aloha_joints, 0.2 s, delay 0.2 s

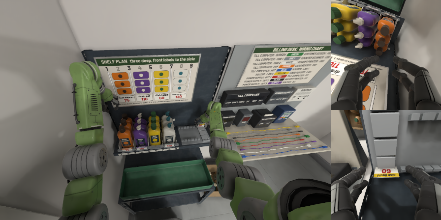R joints 19 49 3 43 157 95 42, 713 -390 989, 29 1 -96, -1 100 1, 89, tips 18 -53 147, 18 53 147, -18 53 147, -18 -53 147. L joints 5 24 79 32 119 149 40, 639 248 1295, 36 3 -93, -27 96 -7, 29, tips 19 23 147, 18 -23 147, -18 -23 147, -18 23 147. Torso joints 838. Base. Camera 120 -10 1693, 75 -8 -65, -11 -99 0
[0.094, 0.411, 1.386, 0.552, 2.077, 2.608, 0.696, 0.23, 0.019, 0.023, 0.147, 0.018, -0.023, 0.147, -0.018, -0.023, 0.147, -0.018, 0.023, 0.147, 0.334, 0.860, 0.053, 0.749, 2.747, 1.656, 0.727, 0.71, 0.018, -0.053, 0.147, 0.018, 0.053, 0.147, -0.018, 0.053, 0.147, -0.018, -0.053, 0.147, 0.838, 0.000, 0.000, 0.000]

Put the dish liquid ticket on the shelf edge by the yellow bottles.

[0.094, 0.411, 1.385, 0.552, 2.077, 2.607, 0.696, 0.23, 0.018, 0.023, 0.146, 0.018, -0.023, 0.147, -0.018, -0.024, 0.147, -0.018, 0.023, 0.147, 0.331, 0.880, 0.016, 0.711, 2.776, 1.586, 0.753, 0.71, 0.018, -0.053, 0.147, 0.018, 0.053, 0.147, -0.018, 0.052, 0.147, -0.018, -0.053, 0.147, 0.838, 0.000, 0.000, 0.000]
